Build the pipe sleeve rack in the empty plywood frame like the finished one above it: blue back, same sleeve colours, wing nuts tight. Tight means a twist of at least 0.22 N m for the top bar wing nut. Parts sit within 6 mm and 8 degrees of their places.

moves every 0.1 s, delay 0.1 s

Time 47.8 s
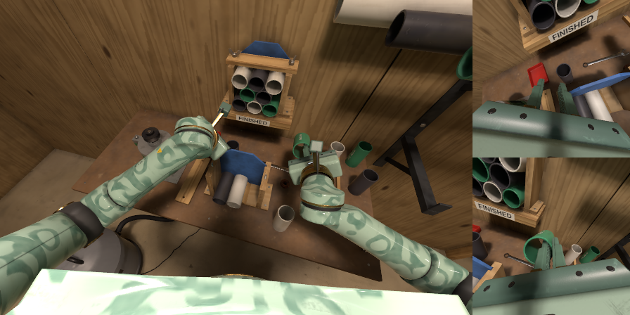C554 R553607340517525595587450498006e606602251 L490615356514575564567541438028e426599283 E503554

R452483473532490477500e488505507 L514529531481501489500
R446484471532492476500e480508514 L511530522485501492500
R442487469531494474500e472510515 L508528514488501494500
R440493467525498473500e466511513 L504521507492500496500
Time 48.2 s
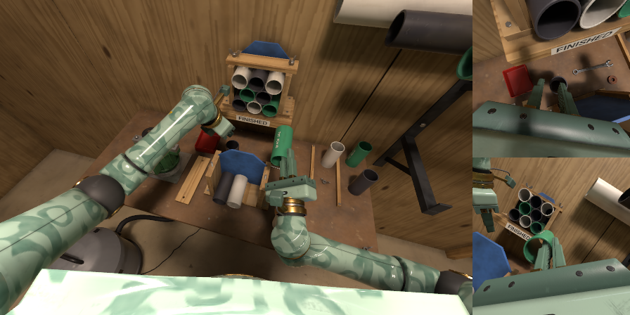C554 R533599328503475597567429479006e600605252 L495626370528587540571509430028e435592293 E503554

R442501467518503473500e463511509 L501512502496500498500
R453517471504508473500e466512498 L499507500498500500500
R467533478490512474500
R485548488479513478500
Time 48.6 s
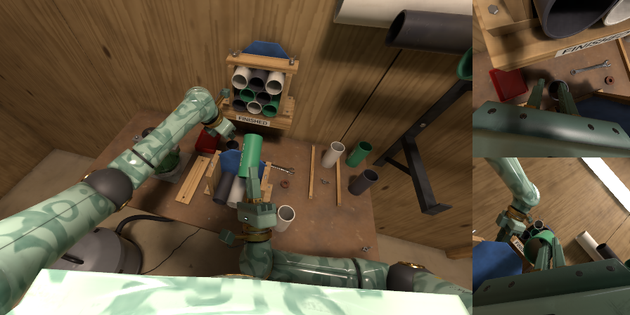C554 R510601315491453588535416459006e585610255 L497633372532589532570500429028e439590295 E503554

R499558497474512484500
R506557504475509490500e491505484
R508552508480506494500e494503493 L500501500
R506542508486503497500
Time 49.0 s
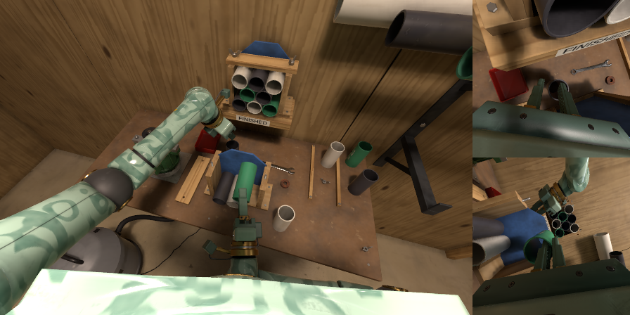C554 R508624313499487599505401487006e578614246 L497633372532589532570500429028e438590295 E503554

R505532507490501499500
R503520504493501500500
R502512502
R500505501499500499500
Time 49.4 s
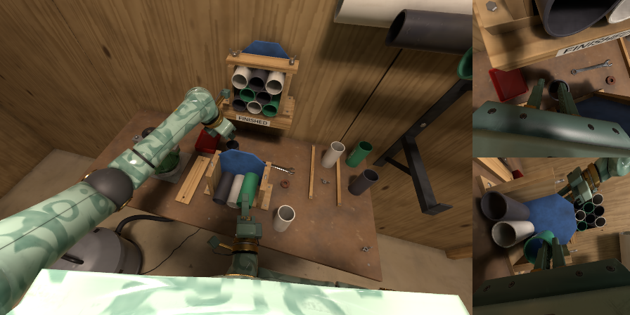C554 R510638316502503600502400503006e576615245 L497633372532589532570500429028e438590295 E503554

R500501501
R500500500500500500500
hold
hold
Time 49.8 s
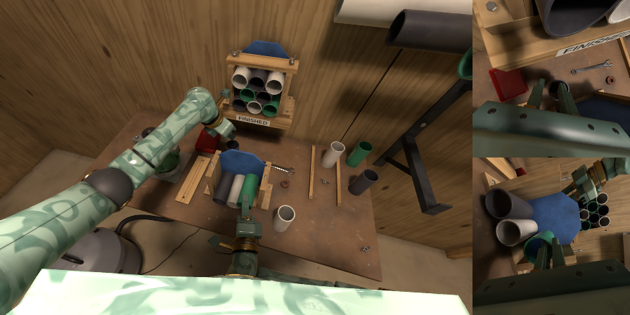C554 R510640316502505600502400505006e576615245 L497633372532589532570500429028e438590295 E503554

hold
R500499500
hold
R500498500
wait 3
R502504500 L501504499
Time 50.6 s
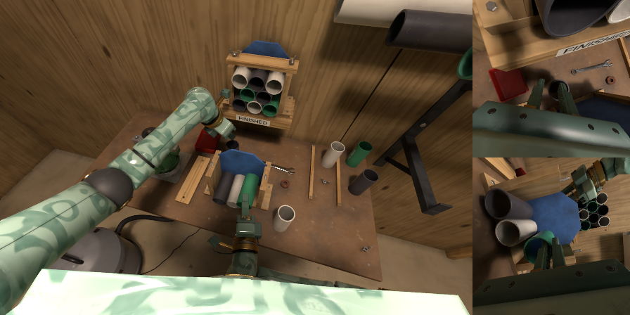C554 R510640316502505600502400505006e576615245 L497633372532589532570500429028e439590295 E503554

R503510502499499500500 L501509499
R505515503 L501515499
R507518504499498500500 L501520499
R506517504 L501521499
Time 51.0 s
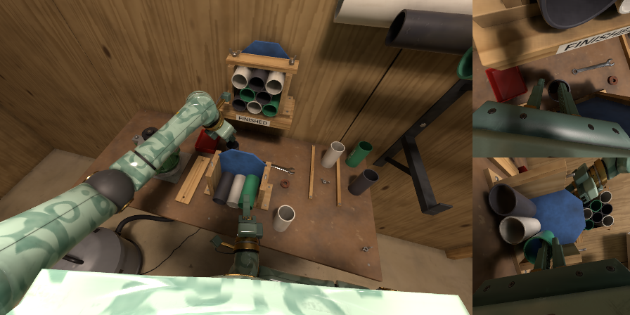C554 R511644317501505600502400505006e576615245 L497637372532589532570501429028e439591294 E503554

R504513503 L500519500
R502508502 L499515500
R501505501500500500530 L499510500500500500472
R501503500
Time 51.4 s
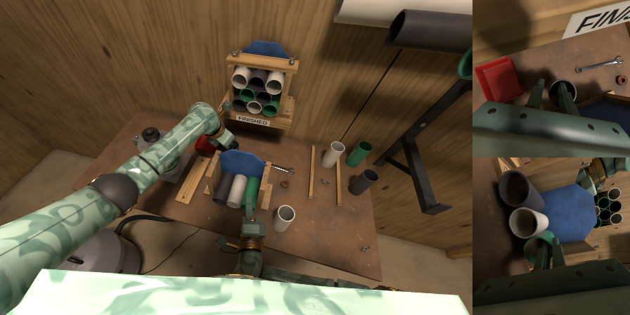C554 R513650319500506600502400506006e576614246 L497645372532589532570500429028e441593293 E503554

L500501499
hold
hold
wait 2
R498500496 L500497499
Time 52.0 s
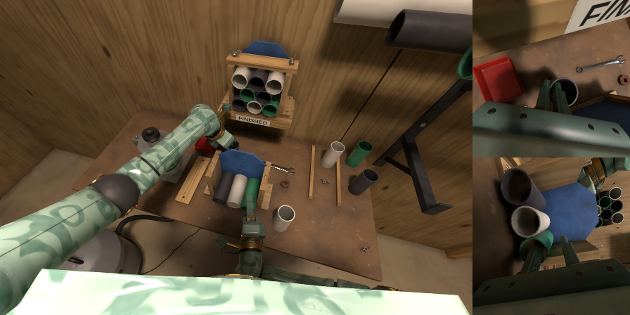C554 R513651319500506600502400506036e576614246 L497646372532589532570500429009e441593293 E503554

R497499490 L501490499
R496496483500501500500e500501493 L504476499
R498491479500502502500 L508462497502501499500
R507480481498505506500 L514449494505503499500
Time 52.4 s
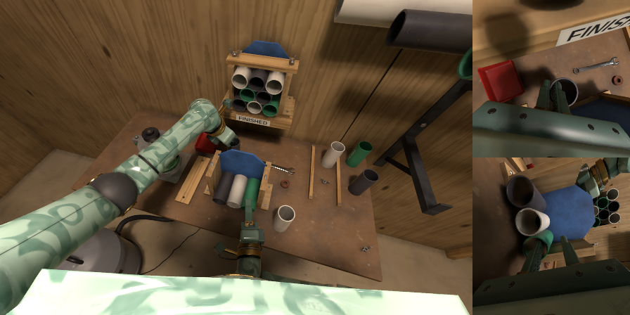C554 R512650313501506600502400506036e576615244 L499639372532589533570501429009e441592294 E503554

R519469487497509511500 L519441490508504499500
R535464496495514517500 L524438486512505498500
R547464505494518521500 L525439481516506498500
R554468512494521523500e517496484 L521443474520507500500
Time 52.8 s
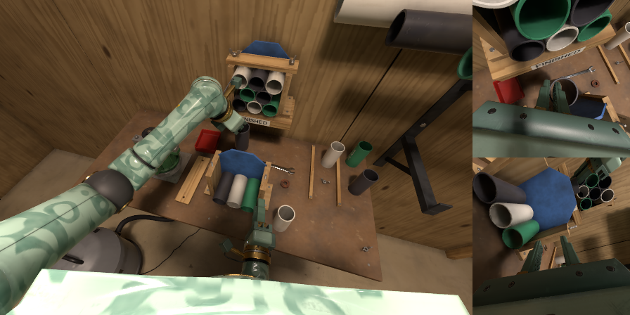C554 R523637310514515598523403511036e582614236 L507614367536583543566510425009e439591295 E503554

R559474517493522523500e513496488 L515448468524509502500
R560480521493523523500e507497491 L507457462529511504500
R560485524494524524500e500500494 L499466456533512507500
R558491526494524523500e492503500 L492477454535514509500
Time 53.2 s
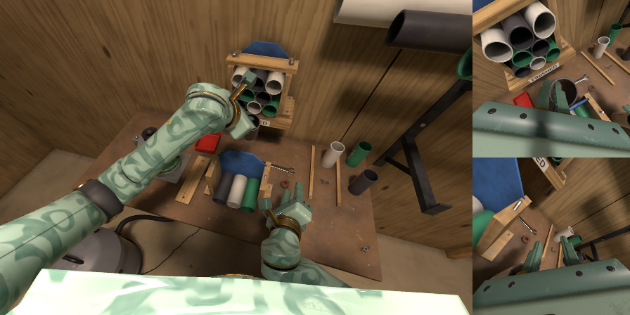C554 R548627318536534587558419508036e588613230 L512594353540563567554543427009e434594291 E503554

R556496528494524523492e486504508 L488487455536515511500
R557499530495525523500e482504517 L486495455536516513500
R556502531496525522500e480504525 L487501457535516514500
R555504532497524521500e482502533 L490508460534517514500
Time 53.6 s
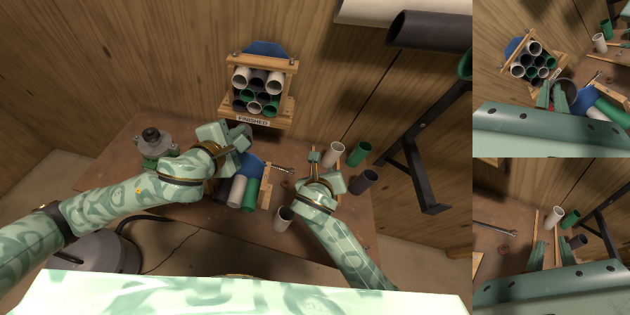C554 R572626331549556567581443489028e584614233 L507589333549530582528583452009e416597280 E503554

R555504532497523521500e485498539 L493515463532516513500
R555503533498522520500e491494544 L498525467527514511500
R556503533499521519500e497489547 L502536471522512509500
R556503532500520518500e504484548 L505547480514508506500e496505485
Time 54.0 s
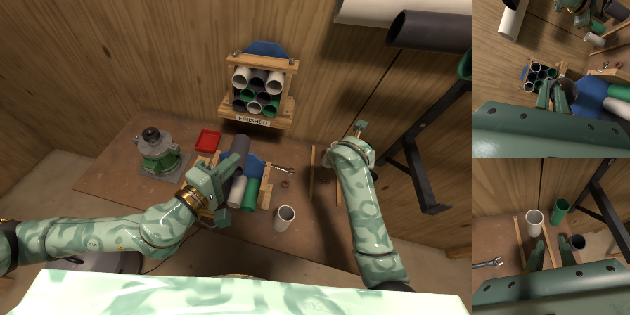C554 R596627345548573548587468462028e578613249 L505597318563505578505599490009e399594269 E503554

R553502531501519517500e510480547 L506553488507504504500e507511489
R549502528501518516500e514477543 L507551496e513514492
R545503525501516515500 L506546502e515513496
R537506520502513513500 L505537505
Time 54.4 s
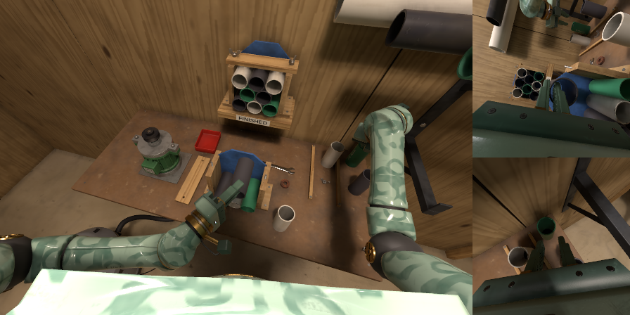C554 R618629358540584536579488439028e581605269 L508619314567501574500600499008e401598263 E503554

R528508515502511511500 L503529506
R517507509501507507500 L501518504
R508505505501504504500 L500510502
R503502502 L500505501
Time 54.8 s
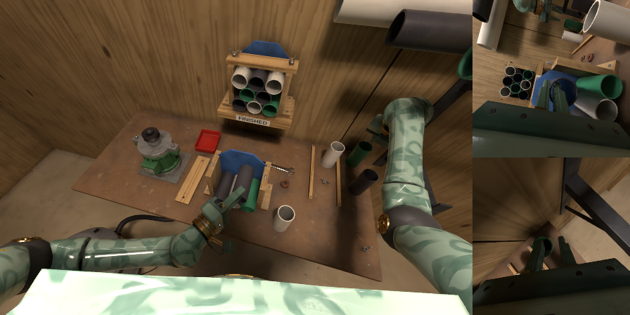C554 R628632364533589532571499429028e587597279 L509630316567501574500600499008e406601263 E503554

R501501501
hold
L500499500
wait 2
L501504501
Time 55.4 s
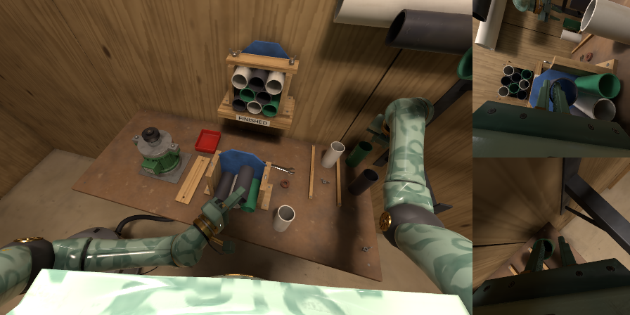C554 R628633365533589532570500429028e588596280 L509631316567501574500600499008e406602263 E503554

L502510502501500500500
L502515504
L503519504
L502518504
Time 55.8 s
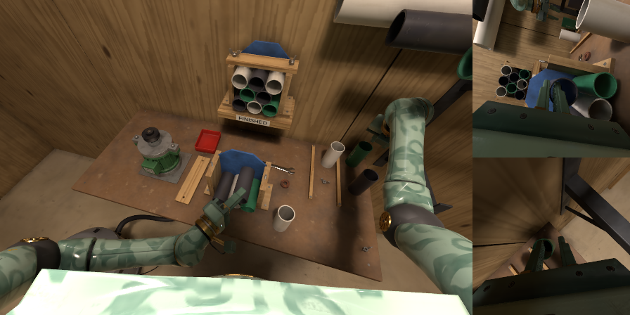C554 R628633365533589532570500429028e587596280 L510635317567500574500600500008e409603263 E503554

L501514503
L500509503500500500500
L501505502500500500528
L500503500
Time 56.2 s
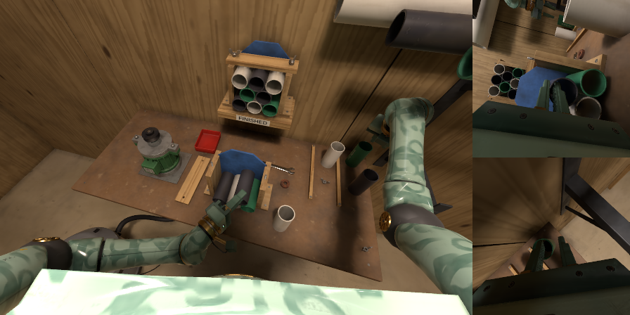C554 R628633365533589532570500429028e587596280 L510641319567500574500600500008e412604264 E503554

hold
L500500500
hold
hold
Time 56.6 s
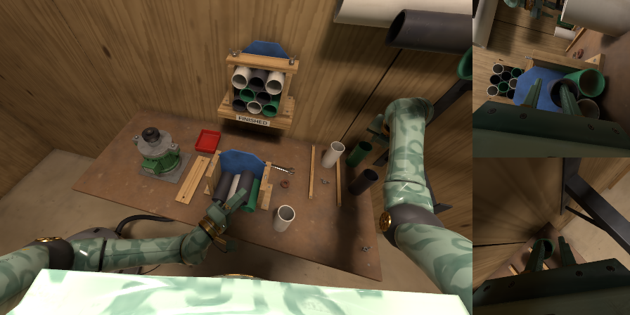C554 R628633365533589532570500429028e587596280 L510642319567500574500600500036e413605264 E503554

L499499499
L498500495
L497500490
L497498483498500500500
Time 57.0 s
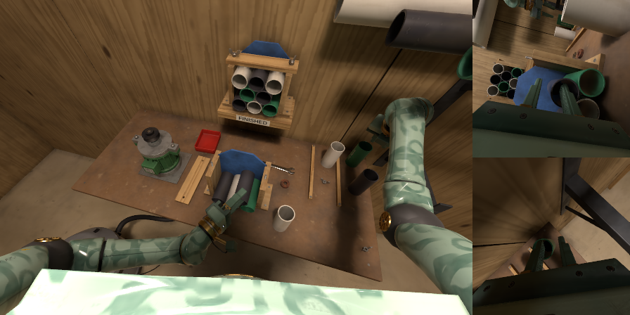C554 R628633365533589532570500429028e587596280 L510642318567500574500600500036e412605263 E503554

L497495478494501500500
L501492480487501501500e487495494
L508490484481501502500e489494499
L515490488477502503500e496495506
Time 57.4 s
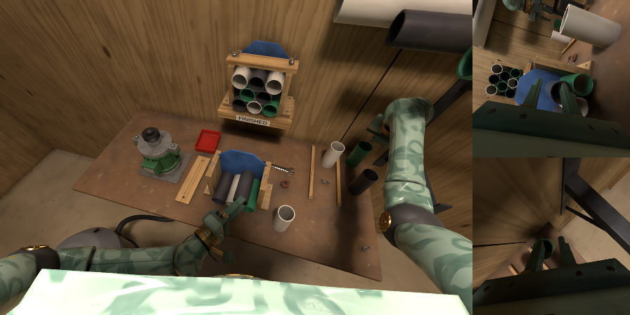C554 R628633365533589532570500429028e588596280 L509640311567508573499599489036e408604260 E503554

L520491492475503504500e503495517
L523494494474504505500e509493528
L523496494474504506500e515491535
L521497495474503509500
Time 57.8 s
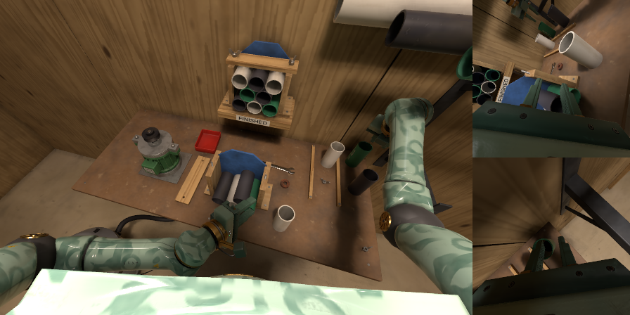C554 R628633365533589532570500429028e588596280 L517636307569537562493589455036e409601267 E503554

L522498496473503511492
L523498497473502513500
L523496499473501515500
L525495500473500518500e551475543
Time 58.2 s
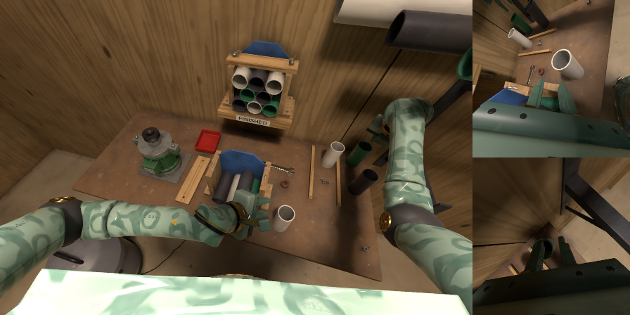C554 R628633365533589532570500429028e588596280 L527635306563567540480563425028e420596284 E503554

L526494502473498520500e559470540
L525495503475496521500
L522496502477495520500
L515497500483495515500
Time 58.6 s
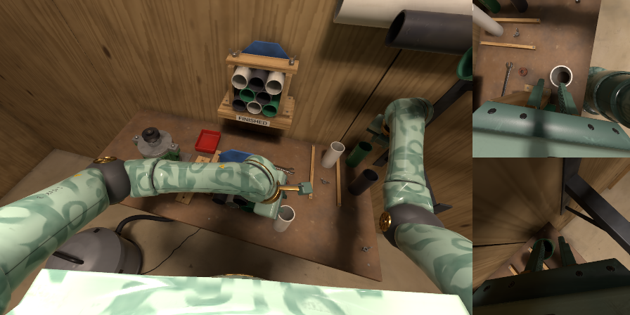C554 R628633365533589532570500428028e587596279 L538633307540591510470523408028e444585300 E503554

L507499499489496510500
L502501499494498505500
hold
L500500500
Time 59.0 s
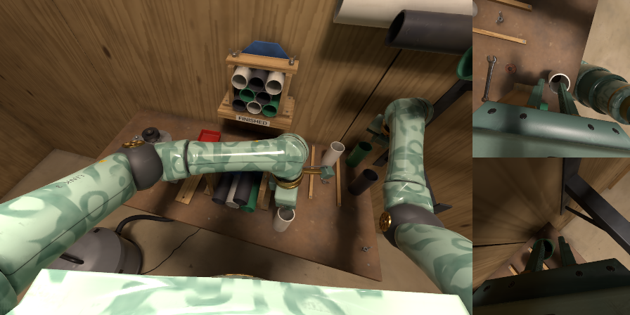C554 R628633365533589532570500429028e587596280 L542633308524597494473501404028e457578303 E503554

hold
hold
hold
R499504500 L500507499
R498509501 L501515499
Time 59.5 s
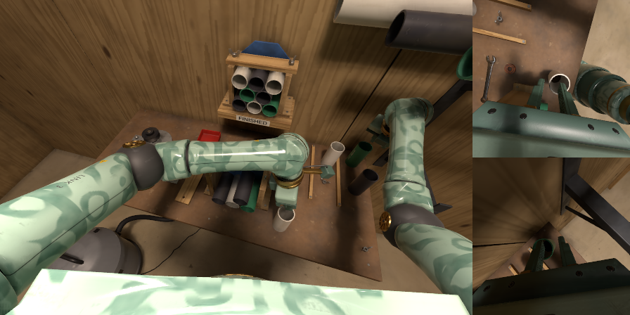C554 R628633365533589532570500429028e587596280 L542633308524597494473500404028e457579303 E503554

R497515501 L501522500
R497519502 L501526500
R498521501 L500523499
R499519500 L500516500500500500472
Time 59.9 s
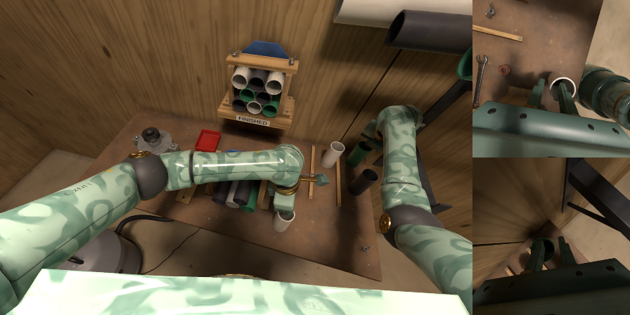C554 R627640366533589532570500428028e587596279 L543643308524597493473500404028e458583300 E503554

R499515500 L500508500
R500510500500500500472 L500501500
L498495499
L495490498500500501500
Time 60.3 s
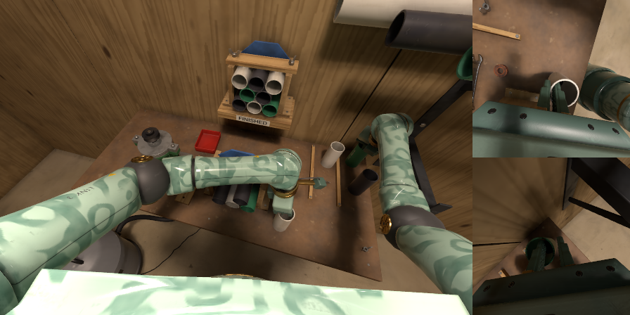C554 R627647366533589532570500428011e588596279 L543646308523597493473500404006e459585298 E503554

L484483496498500502500
L469478494496500502500
R499495499 L451478493495501503500
R498489499501499499500 L438480494494501503500
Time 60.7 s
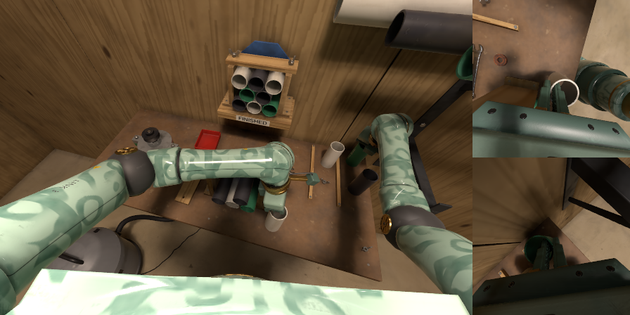C554 R627646366532589532570500428009e588596279 L533639306521597490473496404006e452582301 E503554

R496478498503498495500 L432483499495501503500
R493467497505497490500 L431485505496501502500
R487459494509494483500 L431486512
R480455490512491476500e496524463 L432487519
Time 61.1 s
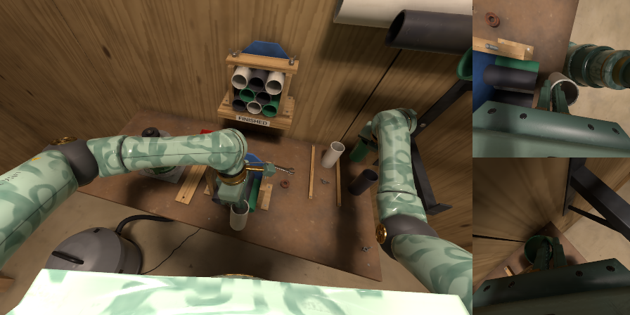C554 R625635365540583538572497431009e586600275 L505632306519597485472490404006e426577303 E503554

R472455486514489470500 L434490525501500500500
R466458483515489467500 L437492529503500499500
R460463479515489466500 L438494532503499499500e457489476
R454467476514490466500 L439495533504499499500
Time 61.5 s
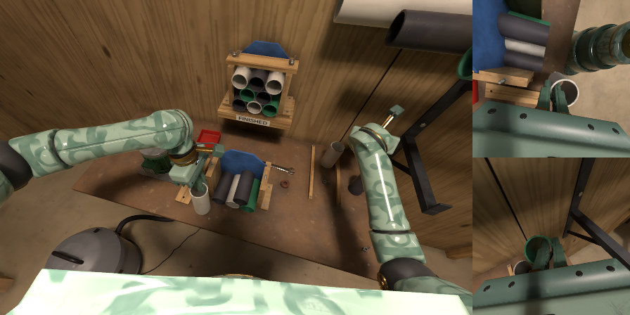C554 R612617358562549561577477440009e585609258 L477628318520597487472493404006e402569295 E503554

R451472474512491467500e506506465 L445496529504499498500
R448477472510491467500e506502471 L450495526504499498500
R446482470509492468500e504502476 L459496520
R444486468507493469500e500502481 L467496514502500500500
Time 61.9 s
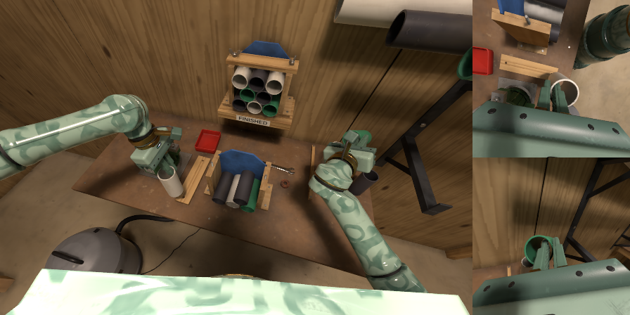C554 R591606346566506574567451444009e587613242 L453626330523597492473498404006e389565285 E503554

R442491467505494471500e498502485 L478496508
R440494467504494472500 L488497504501500499500
R440498467502494473500 L495499502
R439500468500495474500
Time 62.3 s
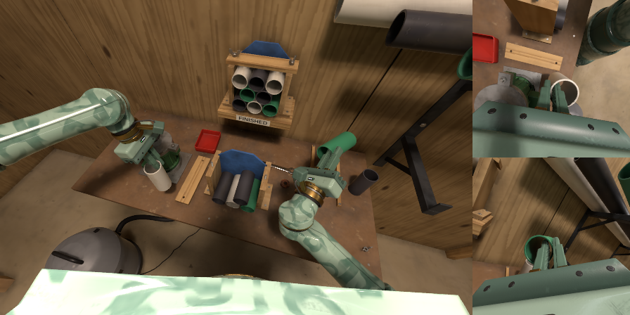C554 R566601331555474579547431445009e586613235 L445625333524597494473500404006e385563282 E503554

R437503469498494476500
R436505471496494477500e488503498 L500499499
R436507474494493479500e487502501
R436508479492492480500
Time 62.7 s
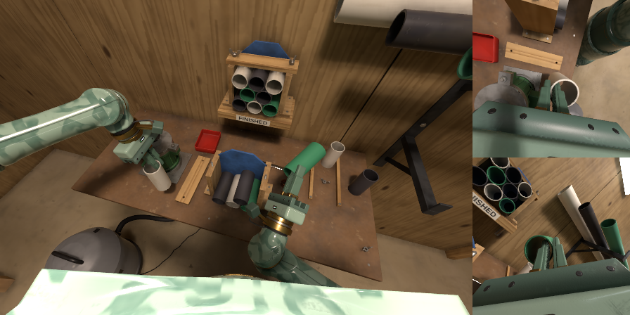C554 R540603318537462585525417451009e581615232 L445625333524597494473500404006e385563282 E503554

R434510485489489481500
R432513491485487482500
R435520500482484485500
R441528509480481487500e490501517
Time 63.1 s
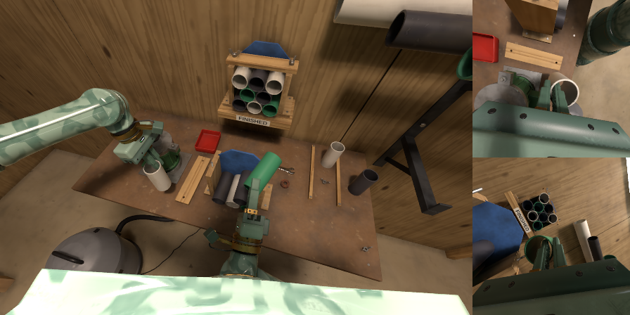C554 R512608312513472595509405470009e573616232 L445625333524597494473500404006e385563282 E503554

R455535515482481491500e498500522
R469539517485483494500
R483537515489487496500 L500499500
R493532511493491498500
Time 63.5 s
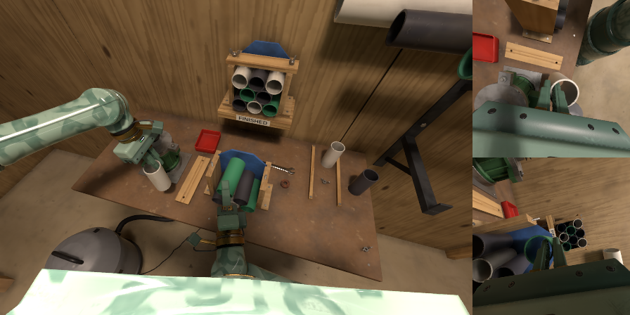C554 R494622317486494599502400495009e570616240 L445625333524597494473500404006e385563281 E503554

R498522507496495499500
R500513505497498499500
R500506502
hold
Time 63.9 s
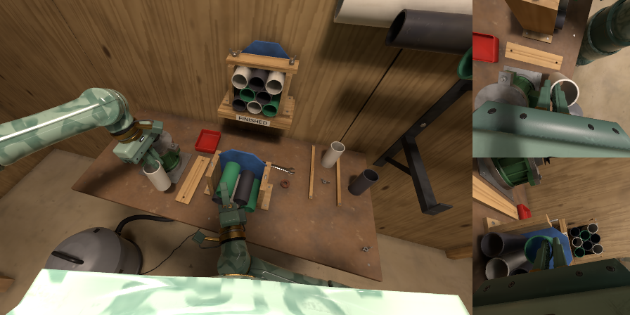C554 R493630320480501598501400501009e572615243 L444625333524597494473500404006e385563281 E503554

hold
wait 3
R501505501 L505499500505499498500
R501510502501499500500 L510498500511498496500
R501515504 L515497501520496493500
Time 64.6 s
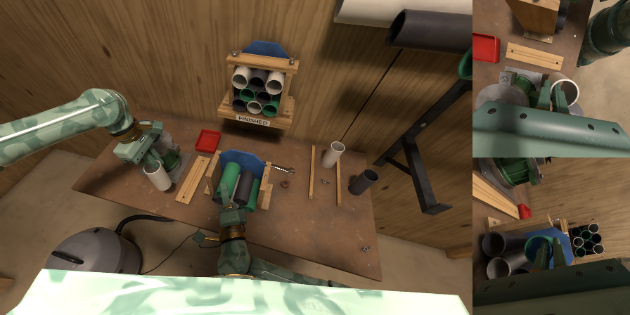C554 R493631321480501598501400501009e571615243 L445625333525597497474503404006e384563281 E503554

R501519505500500499500 L521494502527495490500
R501517504 L523490502530495489500
R501513503 L523487502531495489500
R501509502 L521485501530496490500
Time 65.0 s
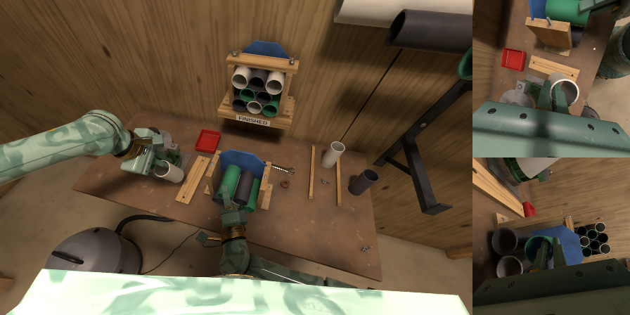C554 R493638323480500598500400500009e570615245 L453622334535588533483540410006e379565270 E503554

R501506502500500500527 L519484500529497492500
R500503501 L519483498528497493500
L519481496527498494500
L519479492528499495500
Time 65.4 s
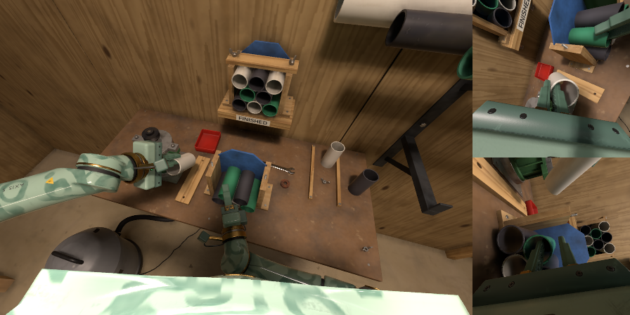C554 R494642324480500598500400500036e568615246 L462616334541561568493576435006e377572261 E503554

R500500498 L520479489529500495500
R499500495 L523480486529502496500
R498499490 L526483483527503498500
R498497482499501501500 L531492480522503498500
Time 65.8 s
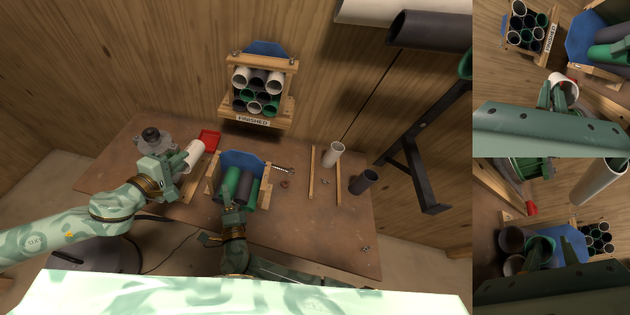C554 R493642323480500598500400500036e568615245 L471607330545526586499596472006e382585249 E503554

R502494476498502502500 L535502478517503499500
R517490475495505506500e516501478 L535514481511502500500
R534487477491509510500e525499472 L531523487506501500500
R552488483487513514500e531496467 L523527494
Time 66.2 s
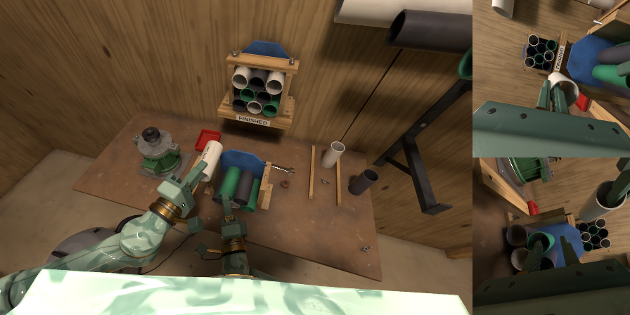C554 R496639314483504599504400505036e572616238 L485608322548503588499600497006e395599240 E503554

R564491489485516516500e534493465 L514525498
R569494495485517517500e532490468 L507518501
R571496500485519517500e529489472 L503511502
R572497506485520517500e524489478 L501505501
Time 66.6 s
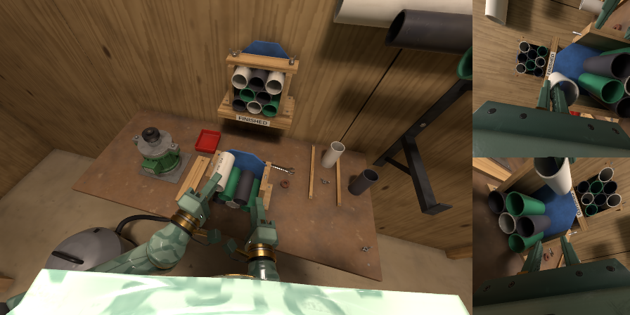C554 R521635309501524597529407523036e586613224 L492618320549501587500600499006e403605238 E503554

R570497510486521518492e518490484
R568496514487522519500e513493491
R567495517488522519500e509496498 L500500501
R567495520489522519500e505499504 L500500501
